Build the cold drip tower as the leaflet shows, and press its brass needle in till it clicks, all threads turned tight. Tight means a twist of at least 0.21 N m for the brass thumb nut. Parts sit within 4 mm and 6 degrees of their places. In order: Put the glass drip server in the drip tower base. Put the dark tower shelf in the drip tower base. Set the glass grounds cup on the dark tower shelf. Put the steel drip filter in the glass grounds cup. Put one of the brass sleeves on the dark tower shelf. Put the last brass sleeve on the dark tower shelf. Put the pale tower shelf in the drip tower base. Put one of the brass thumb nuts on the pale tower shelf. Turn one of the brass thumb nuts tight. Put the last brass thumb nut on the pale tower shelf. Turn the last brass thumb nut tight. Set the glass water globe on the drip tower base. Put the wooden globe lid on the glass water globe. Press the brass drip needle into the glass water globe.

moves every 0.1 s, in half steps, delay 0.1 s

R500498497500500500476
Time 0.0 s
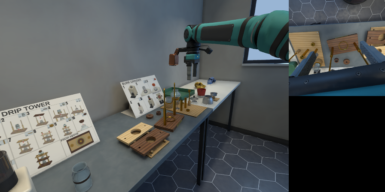C516 R567531441500600500445500416110

R492500491
R480506481500502500500
R455514463500506500500
R431524442500510500500
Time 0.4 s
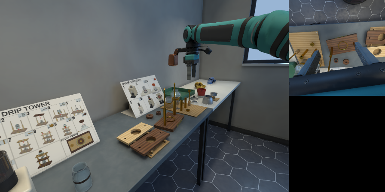C516 R565532440500600500445500417086

R407534425500512500500
R394540416501514501500
R387542411501514501500
R385542410501516501500
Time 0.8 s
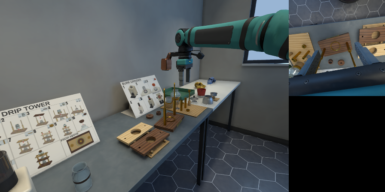C516 R549538428501600500439501421086

R384542408499516501500
R385542407499516501500
R384542408499516501500
R384544408500516503500
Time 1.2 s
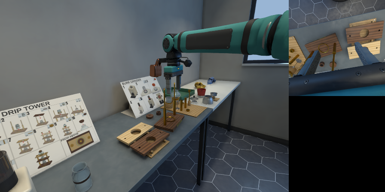C516 R532545414501600500433501426086

R384544408500516503500
R384544408500516503500
R384544408500516500500
R384544408500514500500
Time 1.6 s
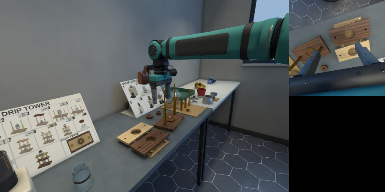C516 R514552401501600500426501432086

R384544408499514501500
R384544408500514503500
R384544408500516503500
R382544410500516503500
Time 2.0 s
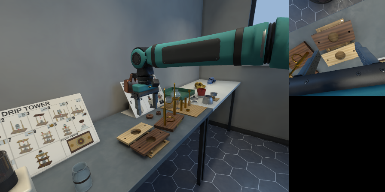C516 R496559387501600501422501438086

R382544410499516501500
R384542408499516501500
R384544408499516501500
R384544408499516501500
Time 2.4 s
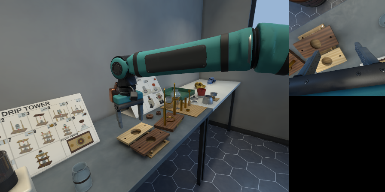C516 R478566374501600501417501445086

R382544410499516501500
R382544410499516501500
R384544411500514503500
R384544411500514503500
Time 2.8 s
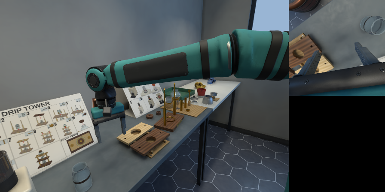C516 R460573360501600500412501452086

R388542413499514501500
R392540417499514501500
R410536431499512501500
R434534449499510501500
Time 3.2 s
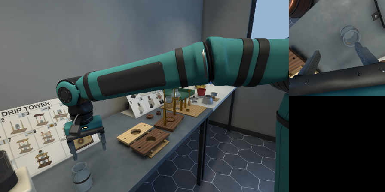C516 R443579348501600500409501458086

R460524468
hold
hold
R499500499
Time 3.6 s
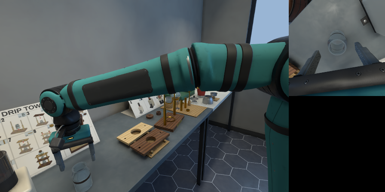C516 R438583344500600500408500461086

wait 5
R504496502
hold
hold
hold
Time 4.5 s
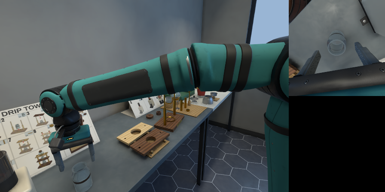C516 R438583344500600500408500461086

R503500500
R504520502
R504542502
R503558503
R503564503
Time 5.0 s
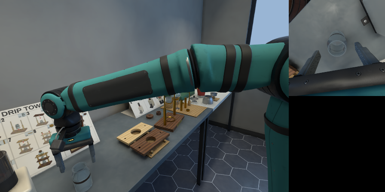C516 R438586344500600500408500461086

R501558501
R503546500
R503528500
hold
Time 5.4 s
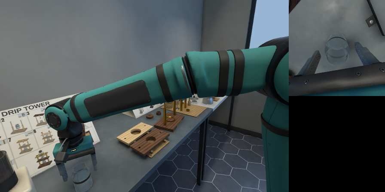C516 R438595344500600500408500461086

hold
R503500500501500501461
hold
hold
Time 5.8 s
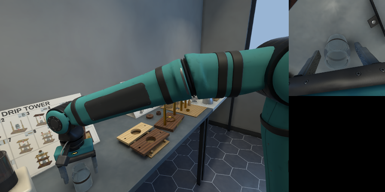C516 R438597344500600500408500461065

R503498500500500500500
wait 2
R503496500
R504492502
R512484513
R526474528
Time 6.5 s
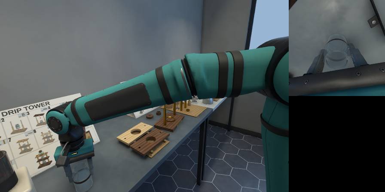C516 R438596344500600500408500461057

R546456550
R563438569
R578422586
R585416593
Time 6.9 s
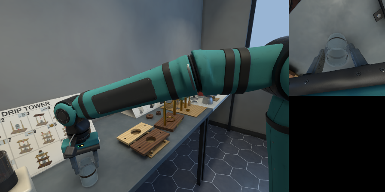C516 R445590351500600500408500461058

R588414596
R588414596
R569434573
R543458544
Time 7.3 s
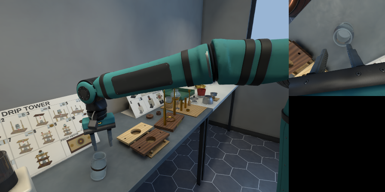C516 R456579364499600500408499461047

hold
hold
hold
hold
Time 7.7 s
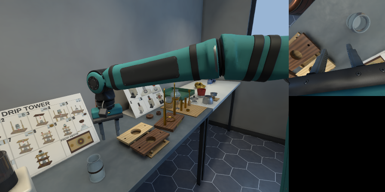C516 R461574370500600500408500461047

R500498497
R493502490
R483508478
R465518456500498500500
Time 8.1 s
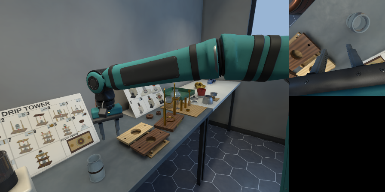C516 R461574369500600500408500461047

R449526435500496500500
R440532425
R440532425500496500539
R453530440
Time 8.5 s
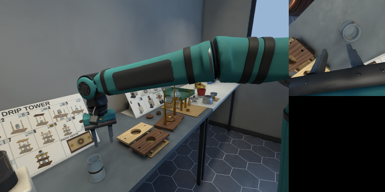C516 R453579360500600500409500459051

R468526459499498501500
R484518477499498501500
R493510490
R499502496
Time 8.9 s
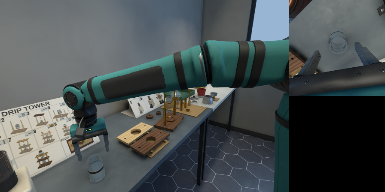C516 R448583354500600500409500458086

hold
hold
hold
R501520499
R501542499
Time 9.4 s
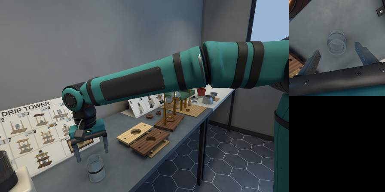C516 R447583353500600500409500458086

R501560499
R501564499
R503554500
R503544500
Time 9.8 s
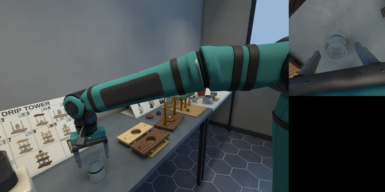C516 R447592353500600500409500458086

R503528500
hold
hold
R501500501500500500461
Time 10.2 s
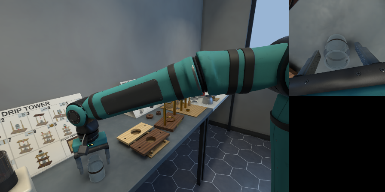C516 R447597353500600500409500458086

R501498501
hold
hold
hold
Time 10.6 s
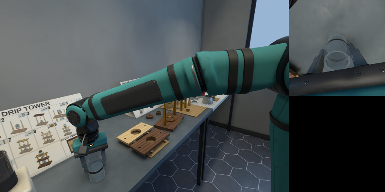C516 R447597353500600500409500458056

hold
R501496499
R504492502
R512484510
R526472525
R544452549
R562432568
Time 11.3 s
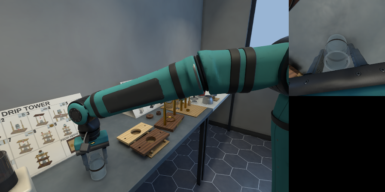C516 R450594356500600500409500458056

R577416584500502500500
R582408590
R585406593
R586404595
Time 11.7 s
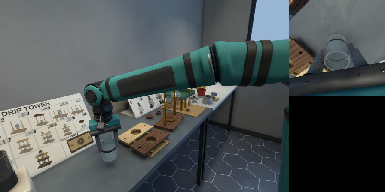C516 R461581369500600499409499459056

R586406595
R586406595
R586404595501502499500
R586406595
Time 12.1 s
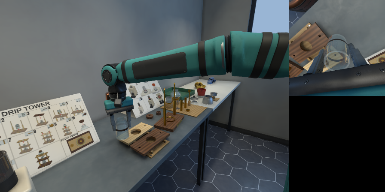C516 R474567384500600499409499459056

R586404595
R586404595
R586404595
R586404595500502500500
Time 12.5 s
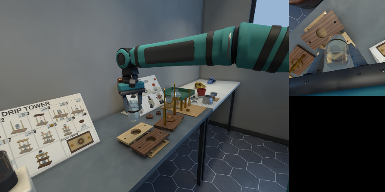C516 R487553398500600499409500460056

R586406595
R586406595
R586406595
R586406595
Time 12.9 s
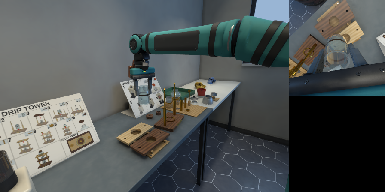C516 R500539413499600499408499460056

R588410596500502497500
R590416599
R594430604
R598446608
